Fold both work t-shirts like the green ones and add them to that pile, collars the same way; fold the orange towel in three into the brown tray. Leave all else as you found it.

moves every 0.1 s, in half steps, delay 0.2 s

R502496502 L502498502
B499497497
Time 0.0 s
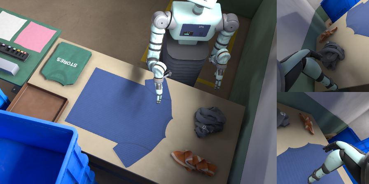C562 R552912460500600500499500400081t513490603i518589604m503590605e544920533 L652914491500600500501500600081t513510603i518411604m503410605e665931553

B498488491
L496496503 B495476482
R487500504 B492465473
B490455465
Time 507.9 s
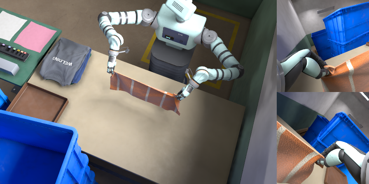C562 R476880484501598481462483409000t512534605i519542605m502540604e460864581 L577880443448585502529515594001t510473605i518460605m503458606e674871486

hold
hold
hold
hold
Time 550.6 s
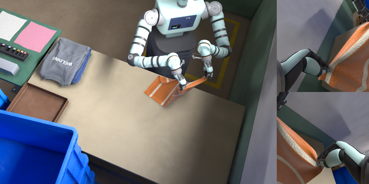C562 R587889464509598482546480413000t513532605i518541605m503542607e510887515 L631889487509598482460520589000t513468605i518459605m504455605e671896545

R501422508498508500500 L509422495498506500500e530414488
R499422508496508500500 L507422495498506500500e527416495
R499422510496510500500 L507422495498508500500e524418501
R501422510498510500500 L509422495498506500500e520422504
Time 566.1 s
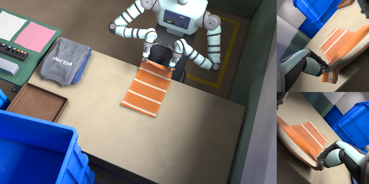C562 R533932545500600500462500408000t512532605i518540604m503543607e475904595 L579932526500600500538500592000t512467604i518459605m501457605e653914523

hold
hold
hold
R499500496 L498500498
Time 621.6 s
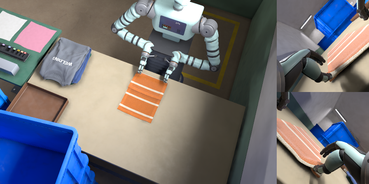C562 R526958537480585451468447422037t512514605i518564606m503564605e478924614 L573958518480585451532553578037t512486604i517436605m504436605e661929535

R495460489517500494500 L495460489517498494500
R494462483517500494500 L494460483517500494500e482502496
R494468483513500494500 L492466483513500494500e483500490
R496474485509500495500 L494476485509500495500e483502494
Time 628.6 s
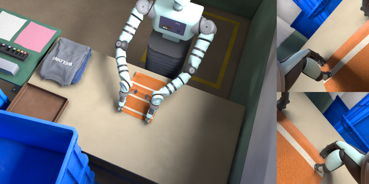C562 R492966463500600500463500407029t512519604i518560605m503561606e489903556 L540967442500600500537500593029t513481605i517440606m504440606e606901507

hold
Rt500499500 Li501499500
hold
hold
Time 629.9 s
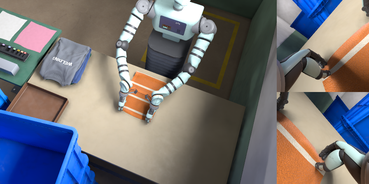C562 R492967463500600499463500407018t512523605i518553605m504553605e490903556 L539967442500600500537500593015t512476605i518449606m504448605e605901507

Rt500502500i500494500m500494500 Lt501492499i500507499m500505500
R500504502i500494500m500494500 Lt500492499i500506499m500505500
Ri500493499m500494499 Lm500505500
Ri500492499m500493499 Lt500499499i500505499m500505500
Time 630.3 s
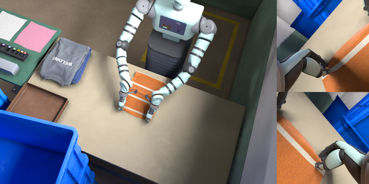C562 R492967463500600499463499407013t512523605i518549606m503549606e490903556 L540967442500600500537500593004t512471605i518455605m504454605e605901507

Ri500496499m500493499 Lm500505500
R501504504i500498499m500494499 Li500504499m500501499
Rt500507499i499496499m500498499 Lt501491498i500501500m500502499
Rt501519495i499490496m500495497 Lt502480493i499507496m500505497
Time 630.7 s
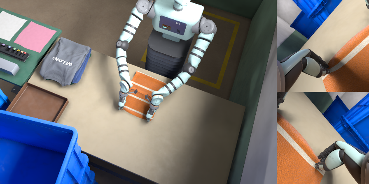C562 R492966463500600499463499407010t512522606i518544606m503543606e490903556 L539967442500600500537500593001t512472605i518460605m504458606e605901507

Rt503529490i498484493m501492496 Lt504470487i498513492m500509495
R498502502t503533485i498480489m501490494 Lt504471485i498515491m500510494
R498504502 L504504502t504473486i498514492
Rt502532485m500490495 L504504502m501507496
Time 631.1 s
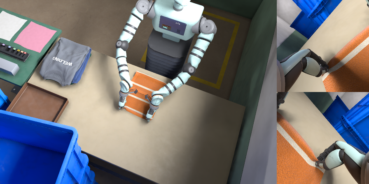C562 R492967463500600500463500407000t514527605i518540605m504540605e490903556 L539967442500600500537500593000t511464603i518462604m503459604e605901507

Lt505478488
hold
hold
Rt502531485m499490494 L504504500
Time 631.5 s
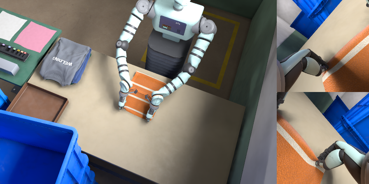C562 R492966463500600499463500407000t514528605i517540605m505541605e490903556 L540967442500600500537500593000t511461602i518462604m504460604e605901507

hold
hold
L504506502
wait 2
L504504500
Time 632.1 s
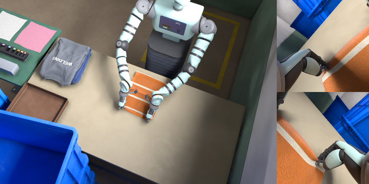C562 R492967463500600499463500407000t514528605i517540605m504540605e490903556 L539967442500600500537500593000t511461602i518462603m504460604e605901507

hold
R500506502
hold
R500504502 L504506502
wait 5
R501492506 L505492505
R503480508 L509480509
R503466508500502500500 L510464513
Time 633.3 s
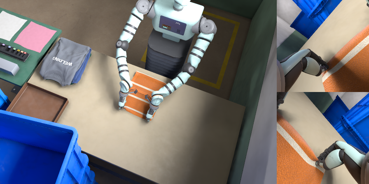C562 R492966463500600500463500407000t514528605i517540605m504540605e490903556 L539967442500600500537500593000t511461602i518462603m504460604e605901507

R504456513 L510452517m500508496
R506452515 L512448520
R506454513i497480489m500498499 L512452520500502498500
R505462509 L508460515i498514492
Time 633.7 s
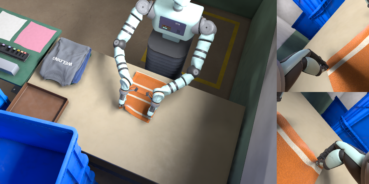C562 R493958465500600500462500407000t514529605i517540605m504532600e484903559 L542958445500600500537500593000t511461602i518462604m505459604e615903504

R503470506 L505470511
R503482504502500500500t503530485 L503482506
Rm500497499
Rt504525487i496478488 Lt504482490i499512494m498506496
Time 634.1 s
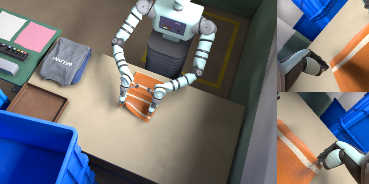C562 R493952466500600500462500407000t513533603i519542605m504533601e482901560 L542952447501600500538500592000t512461602i518462604m506459604e618903503

Lt503490494i500507497m497503498
Lt502498498i501501500m498500500
Lt502505500i501497501m499498501
L500498502t501505501
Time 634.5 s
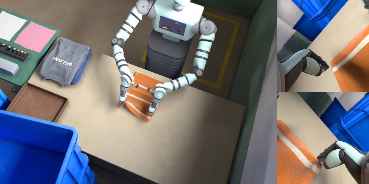C562 R494952466500600500462500407000t513536603i519542605m504533602e482901560 L543952448501600500538500592000t512460601i520463604m503459604e618903503

L498500500t501508502i500494502m499494502
L494500499t501515502i501486503m499487502
L490502499500502500500t501519502i501483502m500481502
L488504499500506502500i500486500m501485500
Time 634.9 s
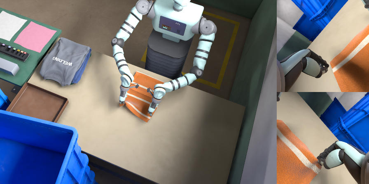C562 R494952466500600501462500407000t513536603i518542605m504533602e482901560 L542952447501600500538500592000t512466602i520457606m502455606e617903503

L488508499500506502500i499487500m501491499
L486510498500506500500i498494499
L486510498500506500500
L488510499500506502500i499500499
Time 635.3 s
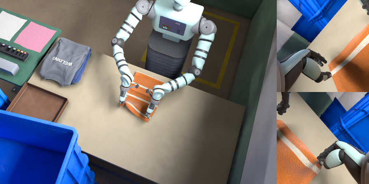C562 R494952466500600501462500407000t513536603i518542605m504533602e482901560 L539954446500600500541500591031t513483604i520439607m503439606e614902504

L492512499t500499501i499501499m500501499
L494512499500502500500
L496514500
L498516502
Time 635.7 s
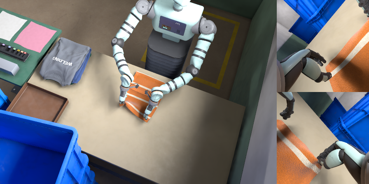C562 R493952466500600501462500407000t513536603i518542605m504533602e482901560 L536958445500600501545499590032t513483604i518439606m503439605e610901505

L498516502
L498516500
L498514502
L500512502
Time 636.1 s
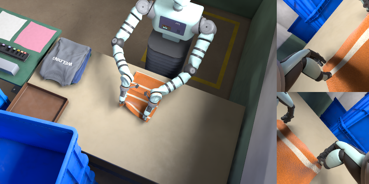C562 R493952466500600501462500407000t513536603i518542605m504533602e482901560 L535963445500600501545499589030t513482605i518439605m503439605e606901506

L502510502
L501506504
hold
L504498502
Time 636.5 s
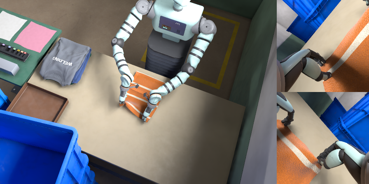C562 R493952466500600501462500407000t513536603i518542605m504533602e482901560 L535966445500600501545499589030t513482605i518439605m503439605e603901508

hold
hold
hold
L504498502
L504500502
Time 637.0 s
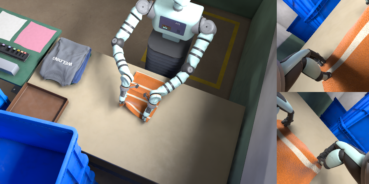C562 R493952466500600501462500407000t513536603i518542605m504533602e482901560 L535966445500600501545499589030t513482605i518439605m503439605e603901508

L501502504
L501504504
L503504504
L503504504i500499500m501499501
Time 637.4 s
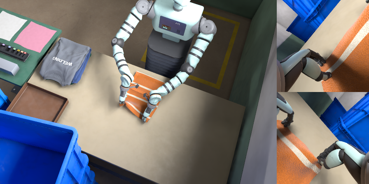C562 R493952467500600500462500407000t513536603i518542605m504533602e482901560 L535967445500600500545500589030t513482605i518440605m503439605e602901508

hold
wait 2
Lt500495500i500504500m500504500
hold
Li500504500m500505500
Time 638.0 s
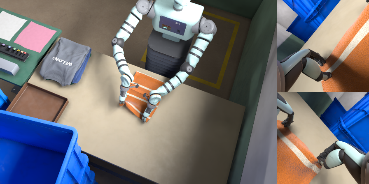C562 R494952467500600500462500407000t513536603i518542605m504533602e482901560 L535967445500600500545500589030t513482605i518440605m504439605e602900508

Lt500495500i500504500m500504500
Lt500495500i500504500m500504500
Lt501495499i500504500m500504500
Lt501494499i500504500m500504500
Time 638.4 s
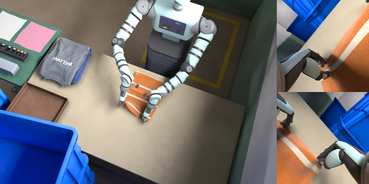C562 R494952467500600500462500407000t513536603i518542605m504533602e482901560 L534967445500600500545500589021t512478605i518444605m504445605e602900508

Li500505500m500504500
Lt500496500i500505500m500504500
Lt500497500i500505500m500504500
Lt500497501i500505500m500504501
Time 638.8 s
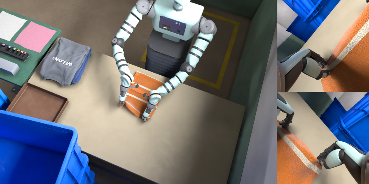C562 R493952467500600500462500407000t513536603i518542605m504533602e482901560 L534967445500600500545500589013t513474604i518448605m504449605e602900508

Lt500496500i500505500m500504500
Lt500495500i500505500m500504500
Lt500494500i500506500m500505500
L504502502t500497500i500507499
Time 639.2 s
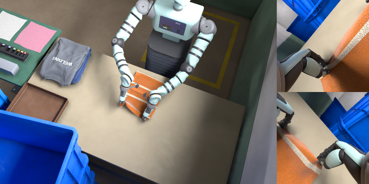C562 R493952467500600500462500407000t513536603i518542605m504533602e482901560 L534967445500600500545500589006t512472605i518453606m504454605e602900508

Lt500498499i500507498m500505500
Li500505499m500506500
L505504505t501488497i499507498m500502499
L505504505t502477492i498513494m500504496
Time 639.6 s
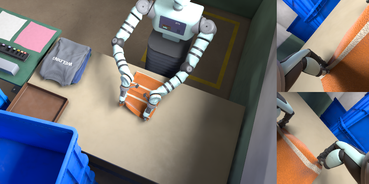C562 R493952467500600500462500407000t513536603i518542605m504533602e482901560 L534967445500600500545500589002t512472605i518457606m504458606e601900508

Lt504467485i497519490m500507494
Lt504466483i497521489m501509494
hold
Lt504467484
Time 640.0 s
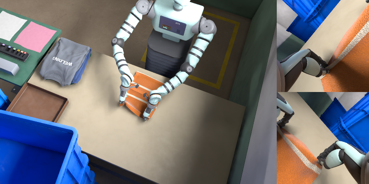C562 R494952467500600500462500407000t513536603i518542605m504533602e482901560 L535967445500600500545500589000t512471605i518457606m503458605e602900508

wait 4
L504504502
hold
hold
hold
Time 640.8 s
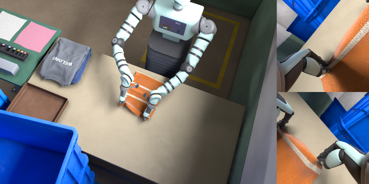C562 R494952467500600500462500407000t513536603i518542605m504533602e482901560 L535967445500600500545499589000t513470605i518457606m505458605e602900508

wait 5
L504494502
L507488505
L511480509498502502500
L515470512
L516466514
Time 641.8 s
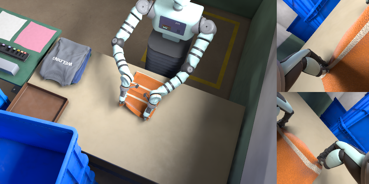C562 R493952466500600501462501407000t513536603i518542605m504533602e482901560 L535966445500600501545499589000t513470605i518457606m505458605e603901508

R501496504 L516464514
L516466514500498500500
L514468514500494500500
L516472514500492500500
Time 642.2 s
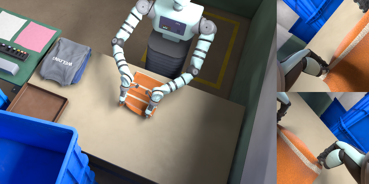C562 R493952467500600500462500407000t513536603i518542605m504533602e482901560 L538960447500600499546501589000t513470605i518457606m505458605e613904505

L518474516500490500500
L516478514500492500500
L513484512500494498500
hold
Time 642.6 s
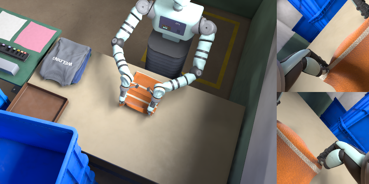C562 R493952467500600501462500407000t513536603i519542605m504533602e482901560 L541954450499600499540501592000t513470605i518457606m505458605e618906505

hold
hold
hold
R503490506 L503492504
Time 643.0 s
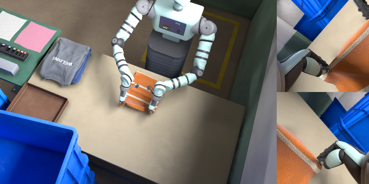C562 R493952467500600501462500407000t513536603i519542605m504533602e482901560 L543952451500600499538501593000t513470605i518457606m505458605e619906505

R505484509498500500500 L505488507500500502500
R504480513 L507484511
R506478515498500502500 L507482511
R508474515 L506480513498500500500
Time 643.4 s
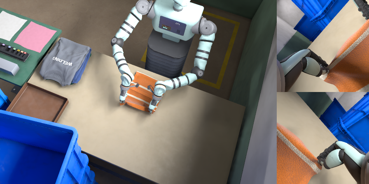C562 R494950467500600500462500407000t513536603i519542605m504533602e481901561 L543951452499600499538501593000t513470605i518457606m505458605e620906505

R510470517 L508478515
R511470522498500500500 L510476517498500502500
R513468526496500501500 L512474520e517498496
R514466530 L513474524498500500500
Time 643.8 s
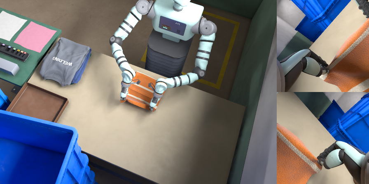C562 R496945471499600499462498407000t513536603i519542605m504533602e479901563 L544947455499600498538502593000t513470605i518457606m505458605e623907505

R516466532498500502500 L513474528498500500500
R516470534498500502500 L513476528498500502500
R516474536496500501500 L514478530498500502500
R517476538494500501500 L516480534494500501500
